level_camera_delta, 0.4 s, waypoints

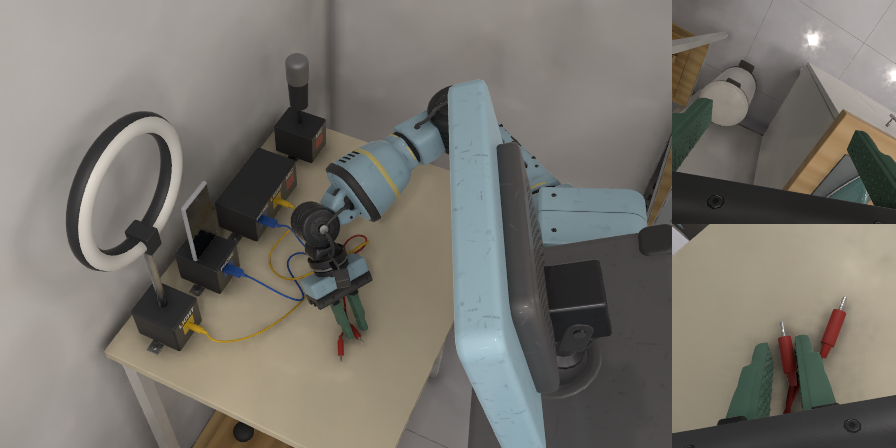R 33 1188 717, 33 81 -49, -83 0 -56, 20. L 22 871 144, 0 100 0, -17 0 -98, 110. Base. Camera 2024, 0 78 63, 100 0 0

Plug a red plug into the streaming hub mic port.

R499501499500500500480 L500500500 B500500500
